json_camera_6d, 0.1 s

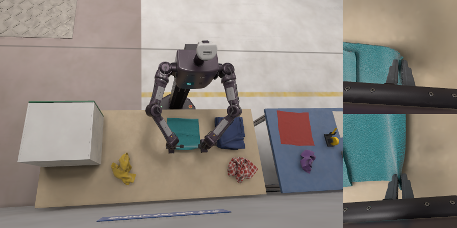R -4 297 1826, -2 29 96, 4 96 -28, 7. L 253 296 1855, -19 28 94, 4 96 -28, 7. Base. Camera 2686, 10 -33 -94
{"right": {"position": [-0.004, 0.297, 1.826], "rotation": [0.999, -0.033, 0.030, 0.040, 0.958, -0.284], "gripper": 0.007}, "left": {"position": [0.253, 0.296, 1.855], "rotation": [0.981, 0.019, 0.195, 0.037, 0.960, -0.279], "gripper": 0.007}, "base": [0.000, 0.000, 0.000]}

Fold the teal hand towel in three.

{"right": {"position": [-0.002, 0.273, 1.807], "rotation": [0.999, -0.038, 0.028, 0.045, 0.943, -0.330], "gripper": 0.008}, "left": {"position": [0.256, 0.272, 1.836], "rotation": [0.981, 0.023, 0.190, 0.041, 0.945, -0.325], "gripper": 0.008}, "base": [0.000, 0.000, 0.000]}
